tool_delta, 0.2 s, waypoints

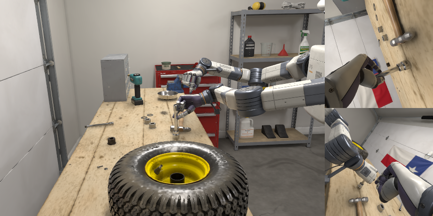R 134 316 1338, -29 82 -50, -42 -58 -70, 0, tips 21 44 80, 17 48 125, 6 43 74, -10 40 67, -22 38 59. L 57 401 1205, -67 44 -60, 67 -1 -75, 3, tips 16 -33 125, 16 -58 126, 7 -45 62, -10 -43 56, -22 -42 51. Base. Camera 511, -1 29 96, 100 2 0

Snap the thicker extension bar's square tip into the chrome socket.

R500500500t500500500i500501500m500500500r500500500l500500500 L500501501500501501497t500493498i501506498m500500500r500501500l501500500 B500500500
